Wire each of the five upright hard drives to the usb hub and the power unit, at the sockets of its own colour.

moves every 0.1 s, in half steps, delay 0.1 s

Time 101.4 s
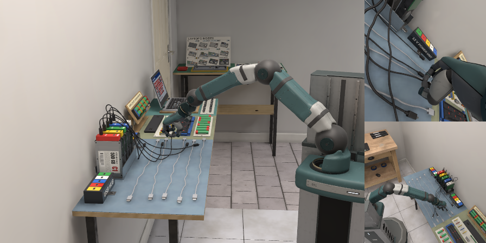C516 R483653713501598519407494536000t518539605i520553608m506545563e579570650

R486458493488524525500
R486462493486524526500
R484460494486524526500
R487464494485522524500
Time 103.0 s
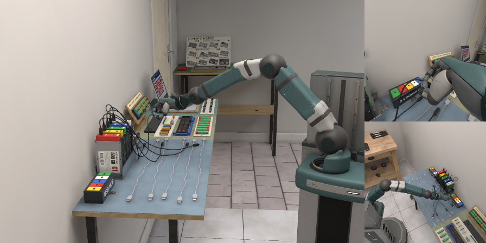C516 R463627705429570490464476590000t518539605i519553608m506545562e582563645

R464510490478510529500
R466516492477510530500
R466520492477508530500
R464522490477508530500
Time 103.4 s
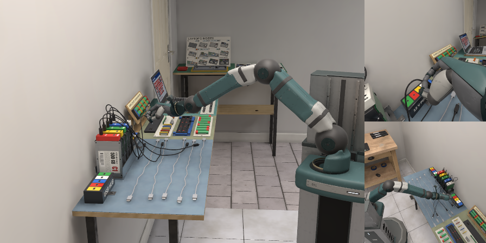C516 R455629703415551486475486596000t517539605i519553608m506545563e577568646

R463522491477506530500
R461524492476506528500
R460524491476504528500
R460524491477502527500t502512494i503488492
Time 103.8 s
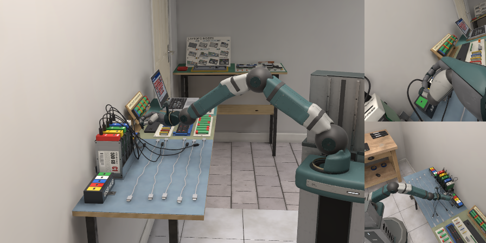C516 R446633701406528482481499598000t517539605i519553608m506545563e570576647

R460524491480502523500t501510495i502489493
R458522492487498513500
R457518490494498506500
R464514490
